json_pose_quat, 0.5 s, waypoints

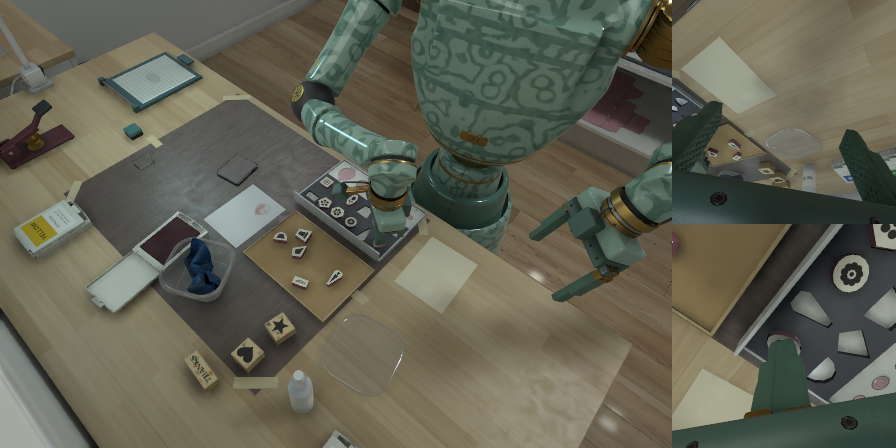R 447 -87 31, 1 0 -100, -80 -60 -1, 0. L 467 196 177, 21 -36 -91, 86 50 0, 100. Base. Camera 951 60 753, -54 -26 -80, -46 89 2
{"right": {"position": [0.447, -0.087, 0.031], "rotation": [0.002, -0.896, 0.445, -0.002], "gripper": 0.000}, "left": {"position": [0.467, 0.196, 0.177], "rotation": [0.183, 0.488, 0.847, -0.105], "gripper": 0.100}, "base": [0.000, 0.000, 0.000]}

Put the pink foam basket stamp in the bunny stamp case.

{"right": {"position": [0.446, -0.087, 0.040], "rotation": [0.004, -0.896, 0.445, -0.005], "gripper": 0.023}}
